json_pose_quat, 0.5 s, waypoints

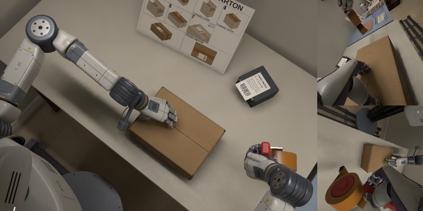R 637 -363 307, 73 12 -67, -60 58 -55, 16, tips 17 27 124, 23 60 126, 4 57 125, -13 54 122, -28 54 109. L 501 -31 128, 1 -1 -100, -60 80 -1, 87, tips 15 4 124, 21 -97 125, 4 -97 125, -13 -98 121, -28 -98 105. Base. Camera 273 -303 1317, 22 25 -94, 76 -65 0
{"right": {"position": [0.637, -0.363, 0.307], "rotation": [0.385, -0.437, 0.802, -0.132], "gripper": 0.016, "thumb": [0.017, 0.027, 0.124], "index": [0.023, 0.060, 0.126], "middle": [0.004, 0.057, 0.125], "ring": [-0.013, 0.054, 0.122], "little": [-0.028, 0.054, 0.109]}, "left": {"position": [0.501, -0.031, 0.128], "rotation": [0.004, -0.315, 0.949, -0.005], "gripper": 0.087, "thumb": [0.015, 0.004, 0.124], "index": [0.021, -0.097, 0.125], "middle": [0.004, -0.097, 0.125], "ring": [-0.013, -0.098, 0.121], "little": [-0.028, -0.098, 0.105]}, "base": [0.000, 0.000, 0.000]}

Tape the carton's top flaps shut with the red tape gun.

{"right": {"position": [0.617, -0.351, 0.313], "rotation": [0.383, -0.302, 0.870, -0.065], "gripper": 0.002, "thumb": [0.014, 0.059, 0.111], "index": [0.020, 0.038, 0.117], "middle": [0.004, 0.049, 0.121], "ring": [-0.012, 0.049, 0.120], "little": [-0.028, 0.055, 0.109]}, "left": {"position": [0.502, -0.030, 0.121], "rotation": [0.000, -0.316, 0.949, 0.001], "gripper": 0.084, "thumb": [0.015, 0.000, 0.125], "middle": [0.004, -0.100, 0.126], "little": [-0.028, -0.098, 0.106]}}
